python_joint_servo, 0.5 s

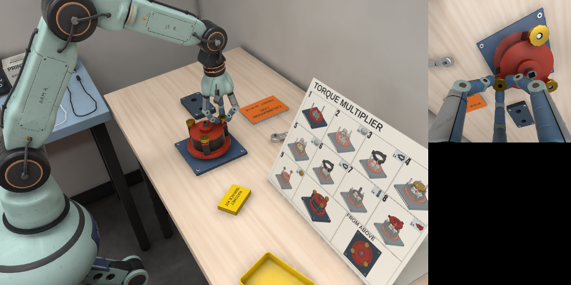R joints -1 21 92 -1 56 -124, 504 6 103, 1 -1 -100, -57 82 -1, 20, tips 0 -18 146, 16 10 146, -15 9 146. Torso joints 228. Base. Camera 125 -910 791, 27 74 -62, 89 -44 -14
arm.servo_j([-0.015, 0.374, 1.604, -0.010, 0.984, -2.158])
arm.gripper.move(0.020)
arm.move_thumb(0.000, -0.018, 0.146)
arm.move_index(0.016, 0.010, 0.146)
arm.move_middle(-0.015, 0.009, 0.146)
torso.move(0.228)
base.move(0.000, 0.000, 0.000)

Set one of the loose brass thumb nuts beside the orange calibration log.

arm.servo_j([-0.015, 0.361, 1.587, -0.004, 1.015, -2.907])
arm.gripper.move(0.006)
arm.move_thumb(0.000, 0.005, 0.133)
arm.move_index(-0.011, -0.007, 0.127)
arm.move_middle(0.013, -0.004, 0.127)
